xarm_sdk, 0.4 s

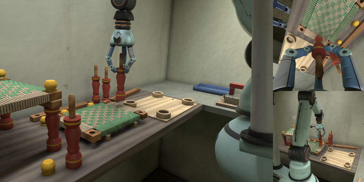R 420 159 198, 1 0 -100, 99 15 1, 35, tips 0 -25 146, 23 13 146, -22 13 146. Base. Camera -198 674 322, 69 -68 -25, -69 -72 5
arm.set_servo_cartesian([420.2, 158.6, 197.9, 179.5, 0.1, 98.4])
arm.set_gripper_position(209)
arm.move_thumb(0.0, -24.6, 145.9)
arm.move_index(22.6, 13.1, 145.9)
arm.move_middle(-22.3, 12.8, 145.8)
base.move(0.0, 0.0, 0.0)

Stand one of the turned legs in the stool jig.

arm.set_servo_cartesian([348.6, 87.4, 193.6, 179.9, 0.3, 98.4])
arm.set_gripper_position(120)
arm.move_thumb(0.0, -17.2, 143.7)
arm.move_index(13.0, 7.6, 142.3)
arm.move_middle(-12.9, 7.4, 142.3)
base.move(-0.1, 0.0, 0.0)
